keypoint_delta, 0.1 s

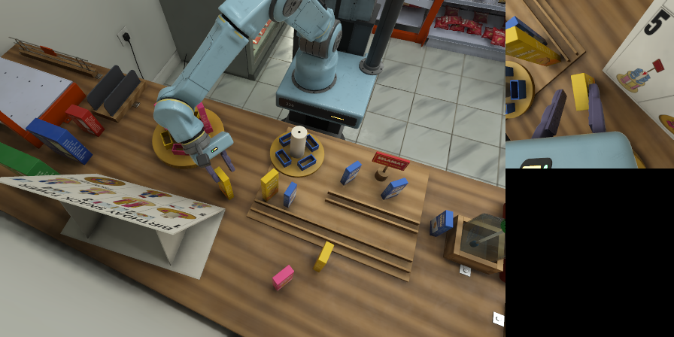R -136 648 336, 39 78 -49, -79 0 -61, 36. Base. Camera 1604, -6 87 48, 100 7 0

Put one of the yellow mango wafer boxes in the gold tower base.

R500500500472500478528500522
